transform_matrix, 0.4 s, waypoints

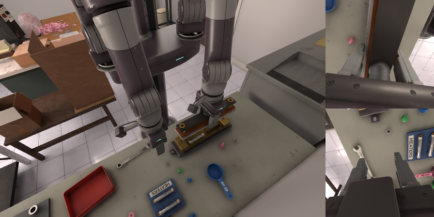R 391 -181 968, 0 0 -100, 100 -1 0, 55. L 391 40 959, 0 1 -100, -100 0 0, 56. Base. Camera 632 -238 1436, -60 25 -76, 48 87 -9
right matrix: 0.008 1.000 -0.001 0.391 1.000 -0.008 0.000 -0.181 0.000 -0.001 -1.000 0.968; gripper: 0.055
left matrix: 0.002 -1.000 -0.001 0.391 -1.000 -0.002 0.011 0.040 -0.011 0.001 -1.000 0.959; gripper: 0.056
base: 0.000 0.000 0.000

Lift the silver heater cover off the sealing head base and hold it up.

right matrix: 0.008 1.000 -0.002 0.391 1.000 -0.008 -0.001 -0.181 -0.001 -0.002 -1.000 0.968
left matrix: 0.240 -0.971 0.000 0.417 -0.971 -0.240 0.016 0.121 -0.016 -0.004 -1.000 0.970; gripper: 0.045
